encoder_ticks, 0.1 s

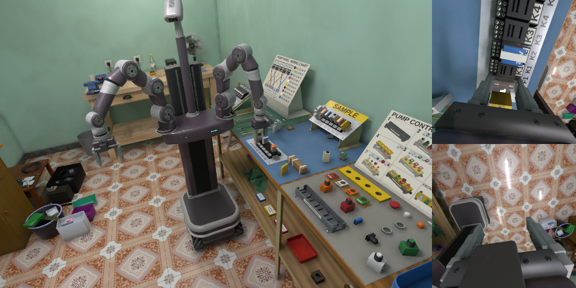R joints 60 9 24 102 0 45 -60, 240 -496 140, 0 0 -100, 0 -100 0, 94. L joints 39 -1 40 127 2 14 138, 235 329 41, 0 0 -100, -1 -100 0, 49. Torso joints 638. Base. Camera 1386 -256 776, -83 22 -51, 31 94 -10
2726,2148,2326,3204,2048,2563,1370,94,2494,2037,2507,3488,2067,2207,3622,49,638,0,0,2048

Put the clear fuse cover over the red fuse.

2726,2148,2326,3204,2048,2562,1370,94,2493,2036,2507,3489,2067,2208,3624,59,638,0,0,2048
